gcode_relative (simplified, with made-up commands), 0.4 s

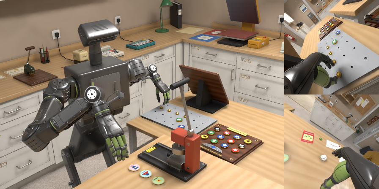R 503 -204 1115, 0 0 -100, 100 0 0, 96, tips 15 -12 123, 21 106 124, 4 106 125, -13 107 122, -28 104 102. L -130 537 865, 1 0 -100, -99 -16 0, 34, tips 15 -23 125, 24 -71 125, 6 -71 125, -10 -40 66, -21 -39 60. Base. Camera 1467 -764 1822, -75 53 -40, 59 80 -4

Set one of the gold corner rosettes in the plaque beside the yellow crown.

T2 G91 G1 X1.3 Y0.8 Z0.1 A0.0 B0.0 C0.0 S33.7
